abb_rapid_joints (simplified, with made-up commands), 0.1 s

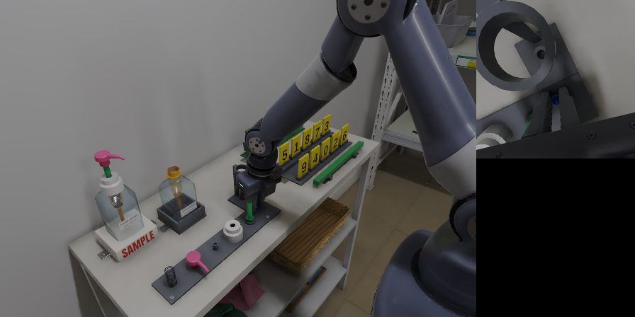R joints -3 43 98 -6 30 23, 513 11 841, 17 -5 -98, -25 -97 0, 13. Torso joints 499. Base. Camera 127 532 1400, 54 -65 -54, -78 -62 -4
MoveAbsJ [-2.8,43.1,97.7,-6.3,29.9,22.7], v10, fine, tool0;
g_MoveTo 12.7;
Set_torso [499.4];
Set_base [0.0,0.0,0.0];

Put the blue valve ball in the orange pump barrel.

MoveAbsJ [-2.8,42.6,97.7,-6.2,30.3,22.6], v20, fine, tool0;
g_MoveTo 10.7;
Set_base [-0.2,-0.1,0.0];
